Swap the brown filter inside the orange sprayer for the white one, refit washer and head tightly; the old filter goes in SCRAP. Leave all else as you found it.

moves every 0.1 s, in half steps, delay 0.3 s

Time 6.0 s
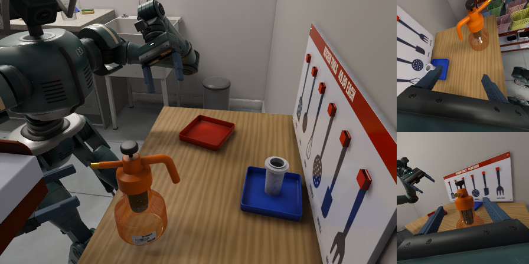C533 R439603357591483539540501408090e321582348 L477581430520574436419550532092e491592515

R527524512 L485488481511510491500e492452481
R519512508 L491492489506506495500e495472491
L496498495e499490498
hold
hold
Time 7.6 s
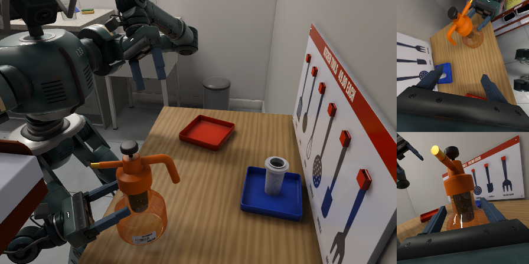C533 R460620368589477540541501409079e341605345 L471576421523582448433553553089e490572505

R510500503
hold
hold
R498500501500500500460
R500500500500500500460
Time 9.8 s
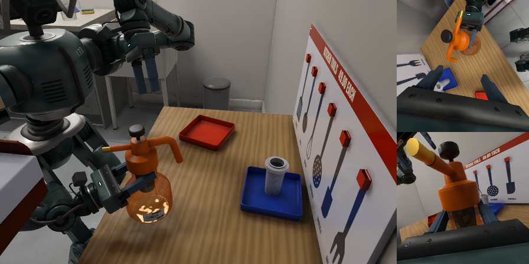C533 R470615389583477550552500414062e352610345 L470578413517590461455543579089e487565496

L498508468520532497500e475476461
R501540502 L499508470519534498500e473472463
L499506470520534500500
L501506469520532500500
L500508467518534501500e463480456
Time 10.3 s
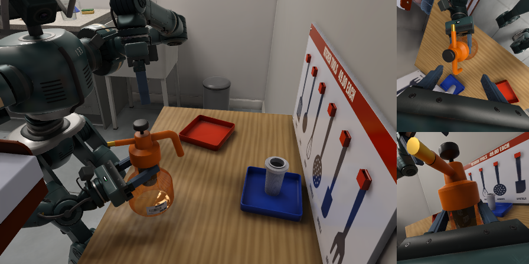C533 R470615394581478554555500417061e355611345 L469579405511596475482527595089e481558486

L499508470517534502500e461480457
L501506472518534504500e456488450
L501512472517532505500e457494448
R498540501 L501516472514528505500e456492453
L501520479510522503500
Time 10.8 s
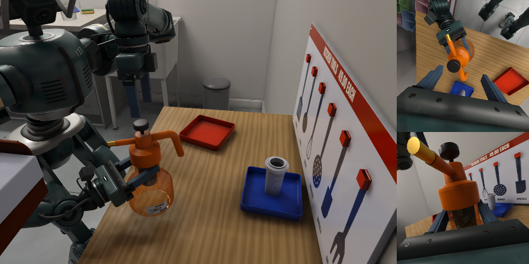C533 R471615394581477554555500417061e355611345 L468580398504599489512510599089e472553475

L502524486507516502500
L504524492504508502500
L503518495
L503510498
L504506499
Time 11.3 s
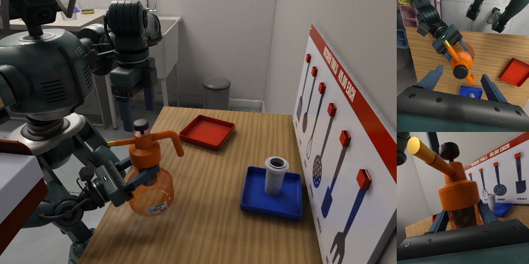C533 R471615394581477554555500417061e355611345 L468584393500600499531501595089e463553464

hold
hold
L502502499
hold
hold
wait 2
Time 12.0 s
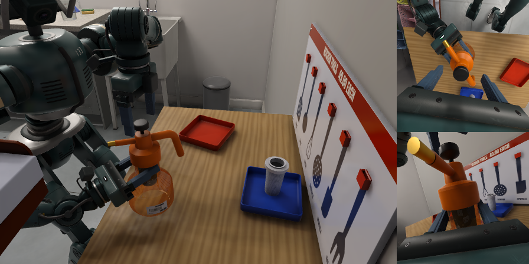C533 R471615394581477554556500417061e355611346 L468587393500600500532501595089e464554464

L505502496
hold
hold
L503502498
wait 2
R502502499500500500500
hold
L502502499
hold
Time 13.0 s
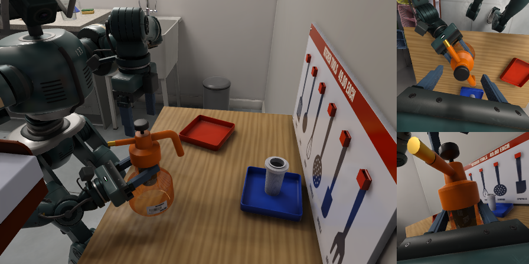C533 R471615394581477554556500417061e355611346 L468587392500600499532501595089e463554464

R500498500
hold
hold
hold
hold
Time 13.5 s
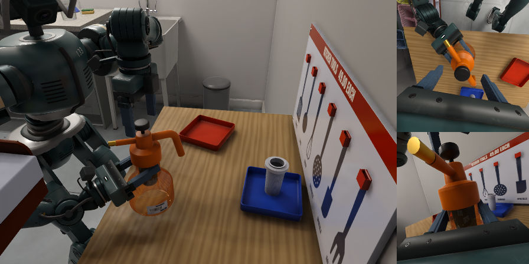C533 R471615394581477554556500417061e355612346 L468587392500600500532501595089e463554464

R500500500500500500510
R500500500500500500508
hold
hold
hold
hold
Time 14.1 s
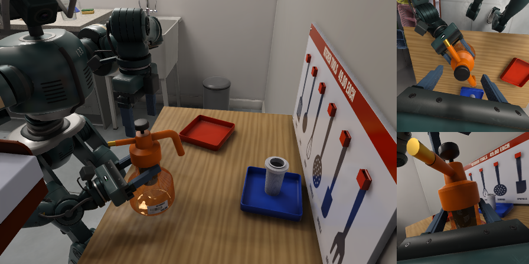C533 R471615394581477554556500417069e355611346 L468587392500600500532501595089e463554464

R499526498
R496548498501502502503
R497550500502504503500
R500534500
R500524500
R500528500501500504462
hold
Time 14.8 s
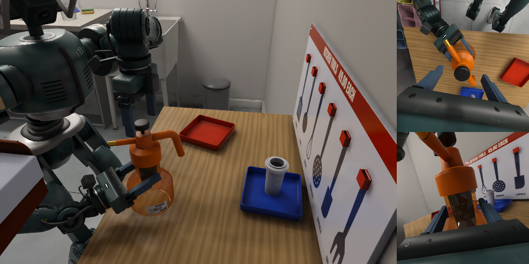C533 R470621394582477553555501416072e355615347 L468587392500600500532501595089e463554464

R502528499
hold
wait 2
R502510499502500509507
R502496499502500509490
R502490499502500506490
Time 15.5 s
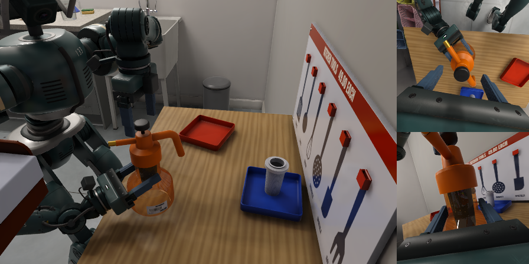C533 R470622394581475553554499416072e355616348 L468587392500600499532501595089e463555464

R500488500
R501492502500502500490
hold
R500498500502500499504
R500498500
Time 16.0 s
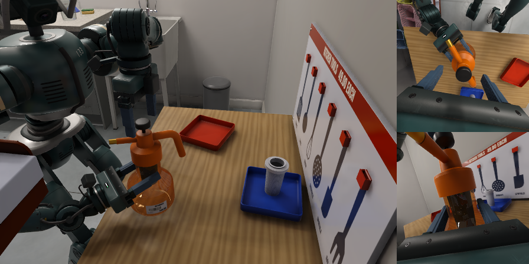C533 R471620394582478552554502416064e355614347 L468587392500600500532501595089e463555464

hold
hold
R496500498499498498500 L500500500
R495500497
hold
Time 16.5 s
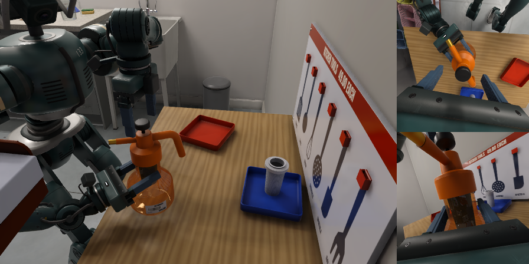C533 R471620394582478552554502416066e355615347 L468587392500600500532501595089e463554464

hold
R500502500498500501469
hold
hold
hold
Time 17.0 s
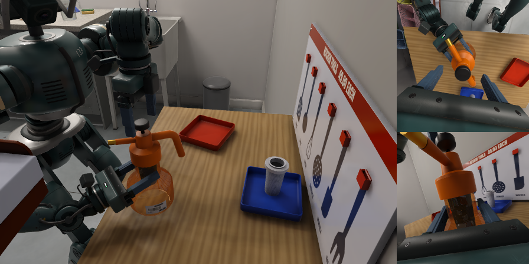C533 R470620393582477553555501416066e354614347 L468587392500600500532501595089e463554464

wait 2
L502512499500504500500
L502528499500508500500
L502550499500514497500
L500564497500516497500
L502564496502514499500
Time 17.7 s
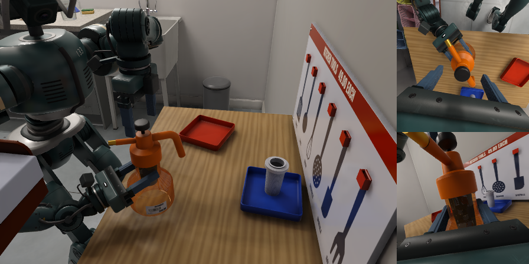C533 R470620393582478553555501416061e354614347 L468588392500600500533501594089e463555464

L502558499500510500500
L499540498500506500500
L500522500
hold
hold
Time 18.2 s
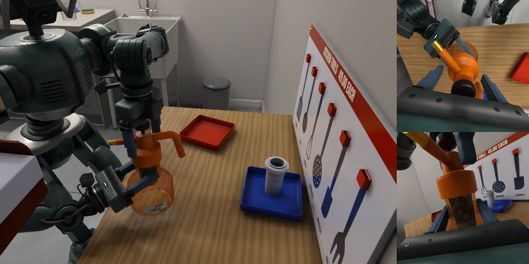C533 R470620393582478553555501416061e354614347 L469603391501600500544499590089e468562465

hold
L500500500500500500475
hold
hold
hold
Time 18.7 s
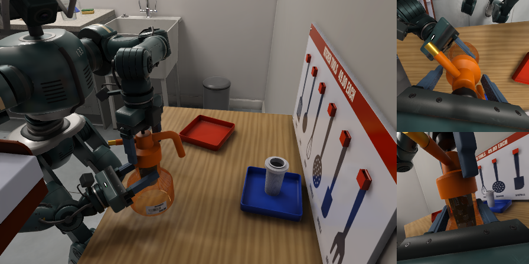C533 R470620393582478553555501416061e354614347 L469605391501600500545499589089e468564465

hold
hold
L502500499500494500500
L502500499500480500500
L502500499499460498500
L500500500499440498500
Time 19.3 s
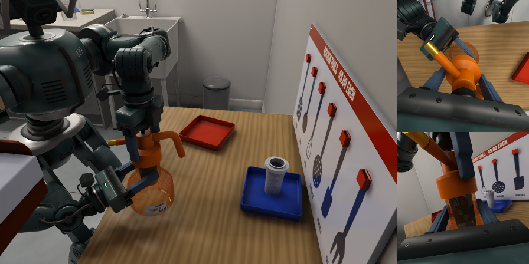C533 R470620393582478553555501416061e354614347 L469605391501600501544499590074e469564465

R500502500500500500500 L502500499499444498500
L500500497499468498500
hold
hold
L502500499497456500500
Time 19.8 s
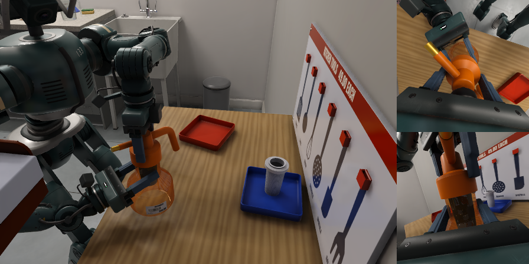C533 R470620393582478553555501416061e354614347 L469605391501600501508499600074e468563465

L502500499497410500500
L500500497499388498500
L500500497499388498500
L500500497499386498500
L500500497496386498500
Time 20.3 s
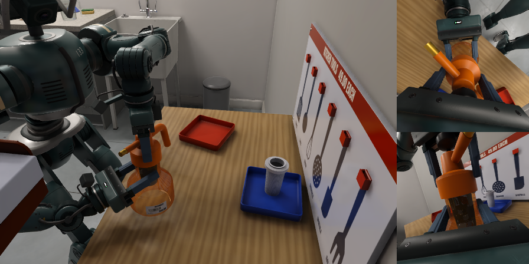C533 R470620393582478553555501416061e354614347 L469605392501600501466500594074e468563465

L502500496498386497500
L502500496498388497500
L503500498498386497500
R500502503 L503500498498386497500
L503500498498388497500
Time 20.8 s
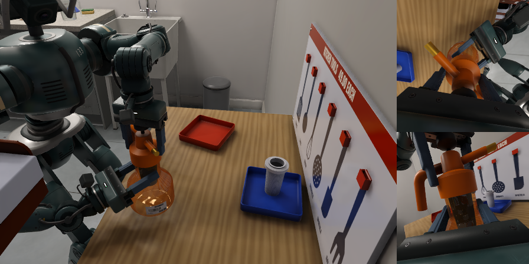C533 R470620393582477553554501416061e354614347 L468605392501600501402501520074e468561465

L503500498499386496500
L503500498499386496500
L503500498500386497500
L504500499500388497500
L504500499500386497500e492482499
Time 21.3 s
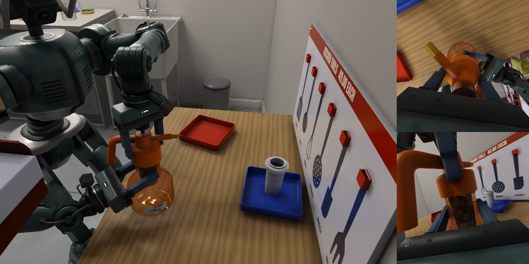C533 R470620393582477553554501416061e354614347 L468605391501600501432501427074e467559466

L504500499500386497500
L503500500500386497500
L503500500500386497500
L503500500502388499500
L503500500502386499500
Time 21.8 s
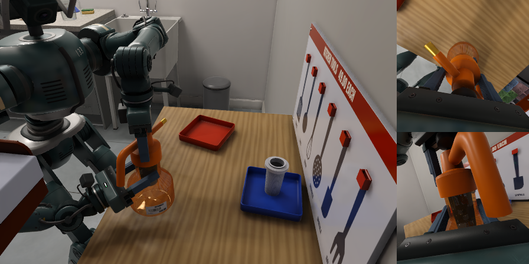C533 R470620393582478553554501416061e354614347 L468605391501600500527500404074e466556466

L503500500502394499514
L503500500502432499500
hold
hold
L498500501
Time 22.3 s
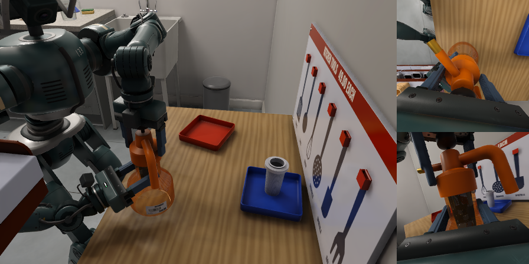C533 R470620393582478553555501416061e354614347 L469604391501600500595499468084e465553466

L498488501
L500472500
L500448500
L500436500
L500442500
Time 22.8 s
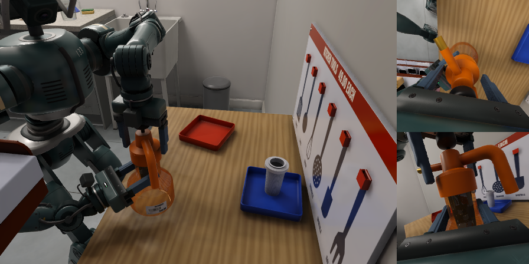C533 R470620393582478553555501416061e354614347 L469603391501600501596499472088e464553466

L500462500500506500500
L502480499500542500500
L502494499500582500500
L500500500500604500500
L501502502502600499500
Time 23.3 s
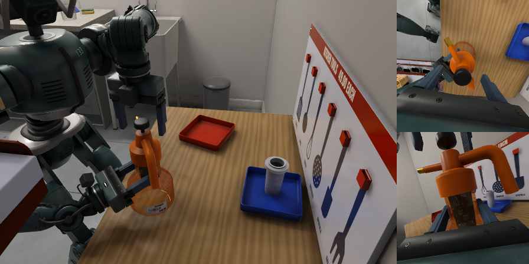C533 R470620393582478553555501416061e354614347 L469590391501600501595499468088e460548465

L501500502502564499500
L500500500500526500500
hold
hold
hold
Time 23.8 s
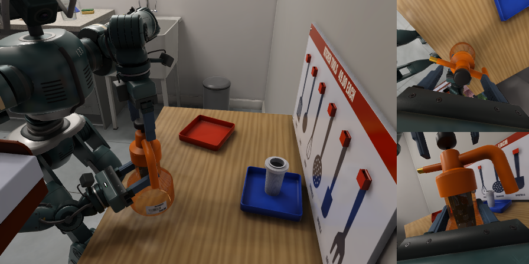C533 R470620393582478553555501416061e354614347 L469589391502600501550500413088e461549464

hold
hold
L498500501
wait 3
L500500500501544502500
L500500500503586500500
L500500500500606500500
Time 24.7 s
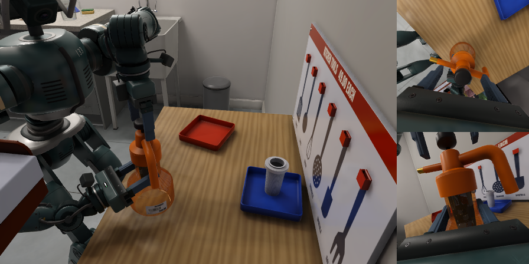C533 R470620393582478553555501416061e354614347 L468590392502600500549499413088e461549465

L500500500500606500500
L503500500500606500500
L500500500502608499500
L500500500500608500500
L499500498500606500500
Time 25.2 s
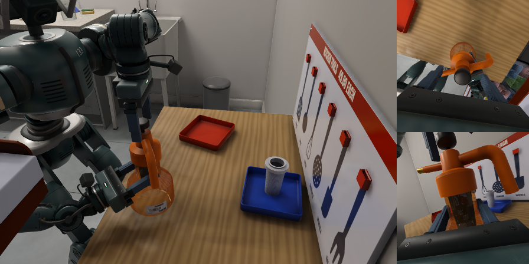C533 R470620393582478553555501416061e354614347 L469589392502600500483501401088e462551464

L502500499501606502500
L500500500502606499500
L500500500502608499500
L500500500500608500500
L500502500501606502500
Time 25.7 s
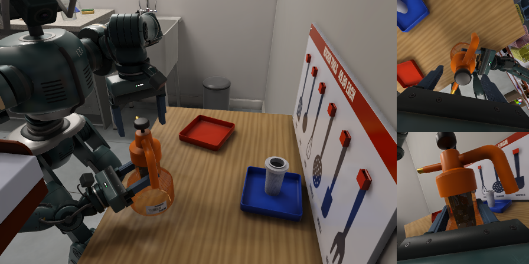C533 R470620393582478553555501416061e354614347 L469589391502600500409502458088e463553464

L500500500501608502500
L499500498500608500500
L500500500500608500500
L500500500502606499500
L502500499502606499500
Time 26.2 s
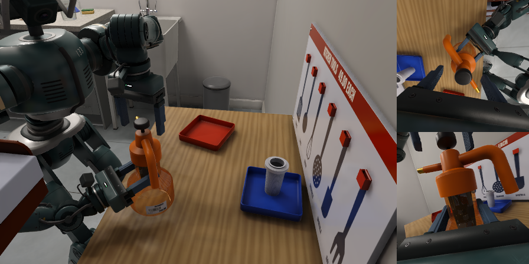C533 R470620393582478553555501416061e354614347 L468589392501600500414501551088e463554464

L500500500500606500500
L500500500501608502500
L500500500501608502500
L499502498500608500500
L500500500500606500500
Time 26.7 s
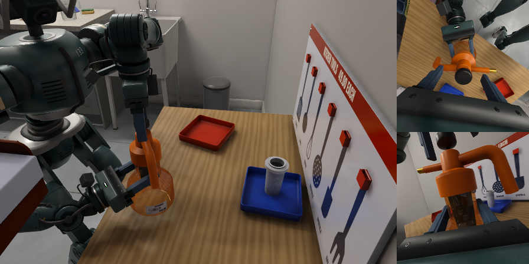C533 R470620393582478553555501416061e354614347 L468589391502600500484500599088e464556464

L501500502502606499500
L500500500502608499500
L500502500500600500500
L500514500500562500500
L502530499500526500500
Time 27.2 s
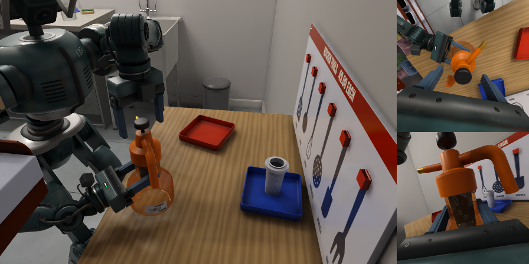C533 R470620393582478553555501416061e354614347 L468589392501600500579499562088e464557463

L500552500
L500564500
L500558500
L500540500
L500520500
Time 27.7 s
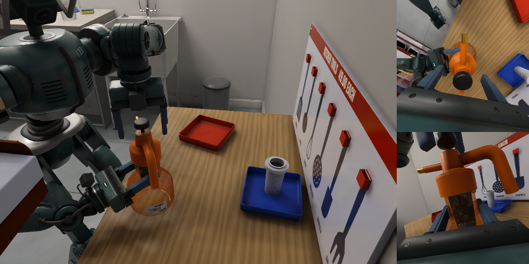C533 R470620393582478553555501416061e354614347 L468595391501600500599499517088e466560464

hold
hold
L500498500500500500476
hold
hold
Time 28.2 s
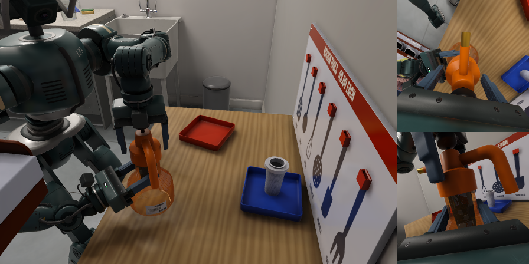C533 R470620393582478553555501416061e354614347 L468605391501600500598499517088e469565465

hold
hold
hold
L502500499500456500500
L502500499500414500500
L500500500500394500500
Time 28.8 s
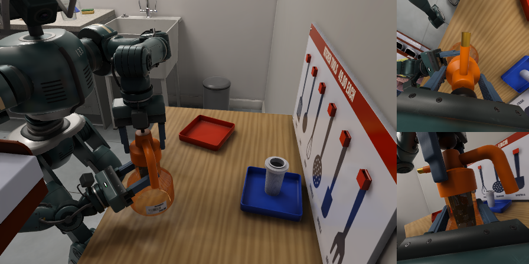C533 R470620393582478553555501416061e354614347 L468604391501600500598499517073e469565465

L500500500500392500500
L500500500500392500500
L500500500500392500500
L500500500499392498500
L500500500497392500500
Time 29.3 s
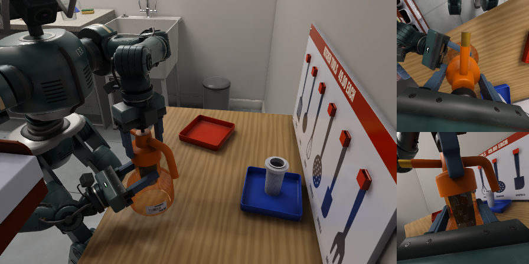C533 R470620393582478553555501416061e354614347 L468604392501600500565499576073e469564465

L500500497497394500500
L500500497499394498500
L500500497499392498500
L502500499497394500500e501488504
L502500499497392500500
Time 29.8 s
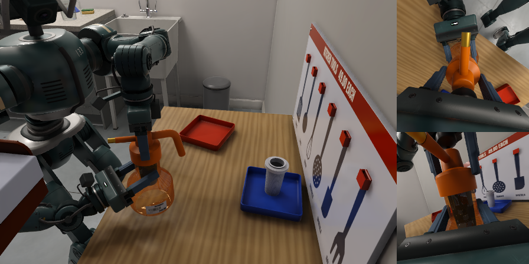C533 R470620393582478553555501416061e354614347 L468604392501600501474500597073e469563465

L500500497499392498500
L500500497499392498500
L500500497499394498500
L502500499499392498500
L502500499499392498500
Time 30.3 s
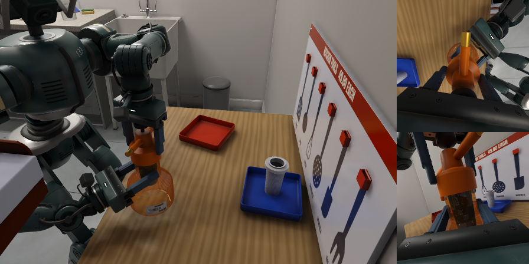C533 R470620393582477553555501416061e354614347 L468604392501600501406501533073e468561465

L502500499499392498500
L502500499499392498500
L502500499500392497500
L502500499500394497500
L502500499499394498500
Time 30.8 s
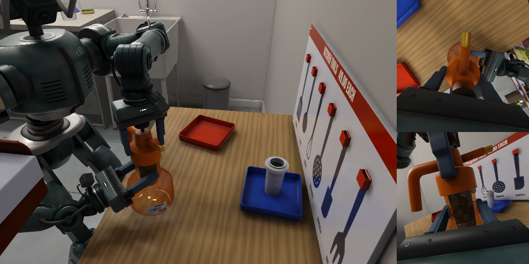C533 R470620393582478553555501416061e354614347 L468604392501600500419501441073e467559466

L502500499500394500500
L502498499500392500500
L500498500500392500500
L500496500499394498500
L500496500499392498500
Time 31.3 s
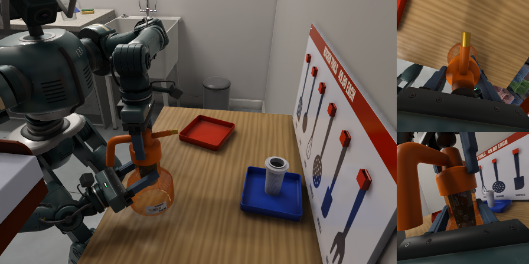C533 R470620393582478553555501416061e354614347 L468604392502600500493501400073e466557466

L500496500500394500500
L500496500498400501500
L500498500498436501500
L500498500500474500500
hold
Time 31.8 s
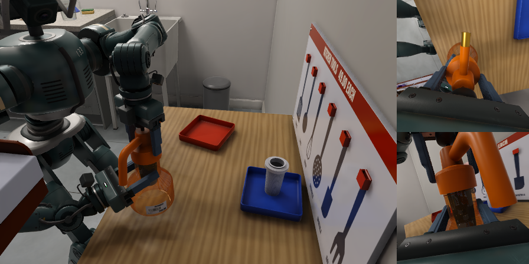C533 R470620393582478553555501416061e354614347 L468603392502600501584499446073e465554466

hold
hold
L500498500500508500500
L500498500500544500500
L500498500500582500500
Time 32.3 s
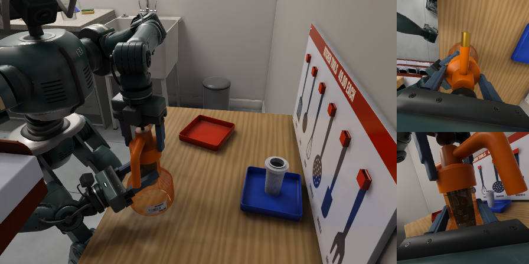C533 R470620393582478553555501416061e354614347 L469603392501600501596499472073e465553466

L500498500500602500500
L500500500500606500500
L500500500501608502500
L500500500500608500500
L499500498500606500500
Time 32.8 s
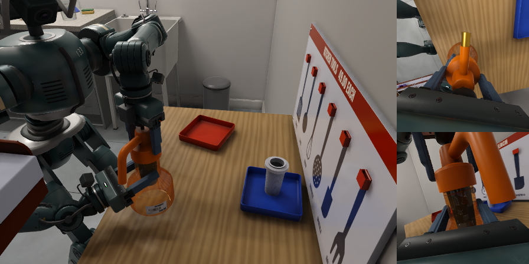C533 R470620393582478553555501416061e354614347 L469602392502600500571499430073e466555466

L500500500502606499500
L500498500502606499500
L500500500500600500500
L500504500500564500500
L502508499500526500500
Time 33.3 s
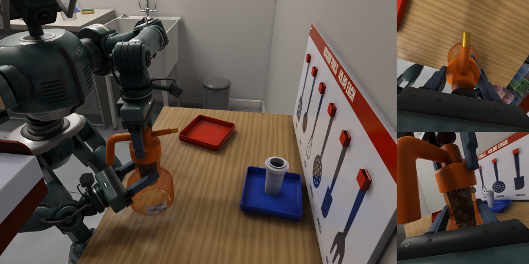C533 R470620393582478553555501416061e354614347 L468602391502600501483501402073e466557466

L502508499
L500506500500500500515
L500502500
L500500500500498500500
hold
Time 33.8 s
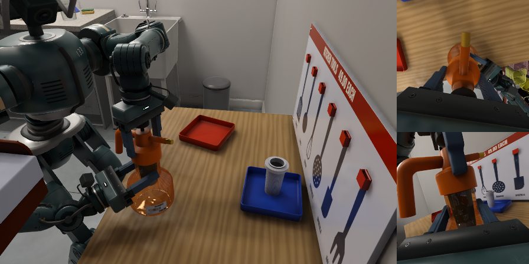C533 R470620393582478553555501416062e354614347 L468603391502600500439502421073e467559466

L500498500
L500486500
L500472500
L500450500
L500436500
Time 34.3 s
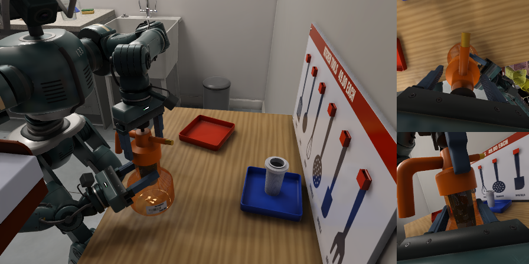C533 R470620393582478553555500416061e354614347 L468604391502600500439501421088e467559466

L500442500
L502462499500494500500
L502482499500456500500
L500494500500414500500
L500500500500390500500
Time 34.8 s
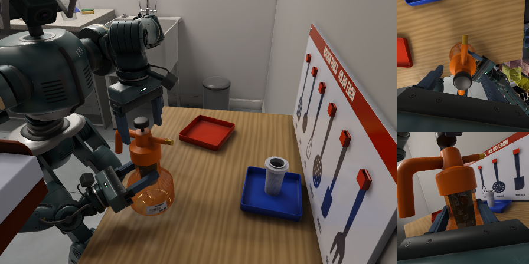C533 R470620393582478553555500416061e354614347 L468591392502600500439501421088e463553464

L500502500498392501503
L502500503499430506500
L506496508499468511507
L511494514496486521500
L515492519495488529504
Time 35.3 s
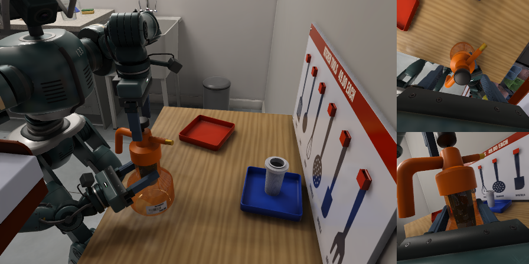C533 R470620393582478553555500416061e354614347 L468589391502600501496501400088e462551464

L517490522493486533500
L517490522491484535500
L517490522489484534500
L519492521489486534500
L519502521487486535500e541526546
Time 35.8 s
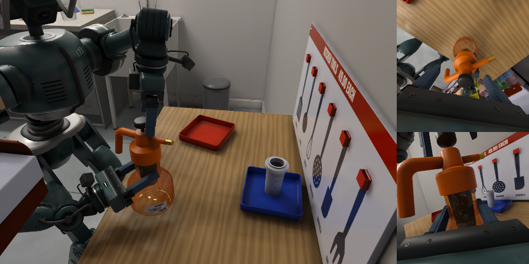C533 R470620393582478553555501416061e354614347 L471587395482598496526500403100e468554469

L520514520486484534500
L522528521486484534500
L519536521486484534500
L518538516485484532500
L514534512483484531500
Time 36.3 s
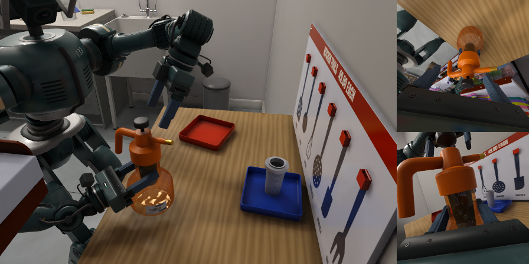C533 R470620393582478553555501416061e354614347 L476587401454587480539499408100e479560480

L503532500482484532500
L491528489481486530500
L481526479479486529500
L477524474479484529500
L476522473479484529500
